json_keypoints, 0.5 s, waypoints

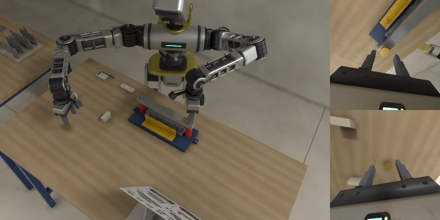R 441 -452 87, -1 1 -100, 99 -17 -1, 58. L 456 90 176, 0 0 -100, -100 -1 0, 50. Base. Camera 1222 12 1119, -64 -3 -77, -6 100 1
{"right": {"points": [441.8, -452.7, 207.4, 402.7, -445.4, 87.6, 479.4, -458.7, 87.1]}, "left": {"points": [456.5, 89.6, 296.0, 421.4, 89.5, 176.0, 491.4, 90.2, 175.9]}, "base": [0.0, 0.0, 0.000]}

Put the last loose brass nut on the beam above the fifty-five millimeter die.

{"right": {"points": [440.6, -491.2, 171.1, 401.8, -488.5, 51.1, 479.4, -493.9, 51.1]}, "left": {"points": [456.6, 89.7, 295.9, 421.5, 89.7, 176.0, 491.5, 90.3, 175.9]}, "base": [-0.1, 0.0, 0.000]}
